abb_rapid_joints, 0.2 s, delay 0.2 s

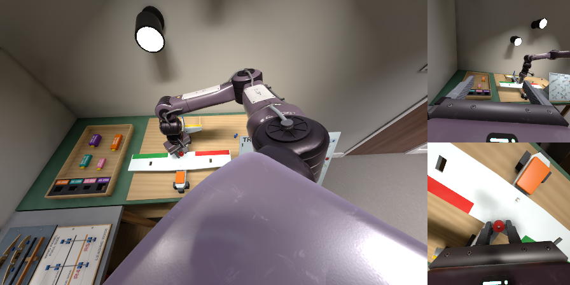R joints 68 53 -88 96 -75 -15 142, 452 -257 99, 0 0 -100, 20 98 0, 32. L joints -33 67 44 93 -60 61 -136, 448 398 402, 48 -88 -7, -87 -48 10, 110. Torso joints 827. Base. Head -53 55. Camera 98 -57 728, 34 -46 -82, -80 -60 0
T_ROB_R: MoveAbsJ [67.7,53.1,-87.7,96.3,-75.5,-14.8,142.3], vmax, fine, tool0;
T_ROB_R: g_MoveTo 31.8;
T_ROB_L: MoveAbsJ [-32.9,66.7,44.4,93.1,-59.7,60.8,-136.0], vmax, fine, tool0;
T_ROB_L: g_MoveTo 110.0;
Set_torso [827.4];
Set_base [0.0,0.0,0.0];
Set_head [-53.3,54.9];

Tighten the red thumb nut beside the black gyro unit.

T_ROB_R: MoveAbsJ [71.7,52.8,-93.0,96.4,-73.5,-12.9,93.4], vmax, fine, tool0;
Set_base [-0.1,-0.1,0.0];
